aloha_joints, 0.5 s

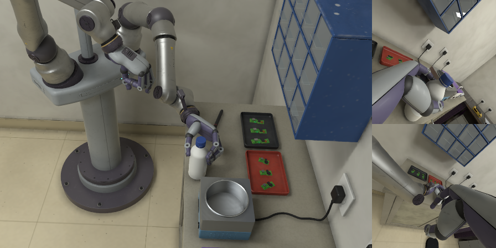R joints -24 17 98 -23 37 5, 531 -129 207, 1 -1 -100, 89 46 1, 21, tips 16 21 137, 25 81 138, 5 36 98, -11 31 88. L joints -24 67 67 15 -32 54, 787 -97 99, 55 -82 -15, -83 -55 -1, 44, tips 17 -21 137, 25 -81 138, 5 -84 137, -15 -85 133. Camera 1283 -655 952, -51 50 -70, 67 74 5
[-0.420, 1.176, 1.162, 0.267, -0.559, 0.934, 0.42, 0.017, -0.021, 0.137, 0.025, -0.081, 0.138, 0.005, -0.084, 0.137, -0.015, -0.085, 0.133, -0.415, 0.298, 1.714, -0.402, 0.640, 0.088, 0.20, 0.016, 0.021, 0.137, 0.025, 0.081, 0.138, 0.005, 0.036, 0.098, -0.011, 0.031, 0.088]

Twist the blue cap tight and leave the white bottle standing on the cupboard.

[-0.419, 1.175, 1.154, 0.301, -0.526, 0.892, 0.28, 0.020, -0.047, 0.131, 0.025, -0.063, 0.134, 0.005, -0.079, 0.136, -0.018, -0.082, 0.133, -0.415, 0.298, 1.714, -0.402, 0.640, 0.088, 0.20, 0.016, 0.021, 0.136, 0.025, 0.081, 0.138, 0.005, 0.036, 0.098, -0.011, 0.031, 0.088]
